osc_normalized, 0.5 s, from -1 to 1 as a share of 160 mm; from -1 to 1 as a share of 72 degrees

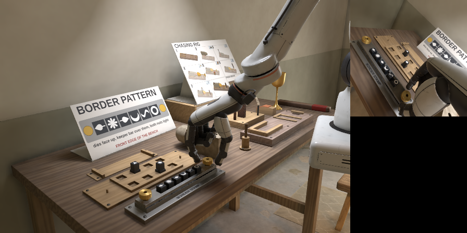R 443 280 56, 0 0 -100, 99 15 0, 23, tips 22 35 176, 22 98 178, 9 61 105, -14 57 93, -31 55 85. Base. Camera 149 996 413, 46 -84 -29, -88 -48 -3

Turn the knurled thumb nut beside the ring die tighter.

[0.005, -0.004, -0.001, 0.000, 0.000, 0.000, 0.75, -0.003, 0.029, 0.000, 0.001, -0.021, 0.001, 0.000, 0.000, 0.000, 0.000, 0.000, 0.000, 0.000, 0.000, 0.000, 0.000, 0.000, 0.000]
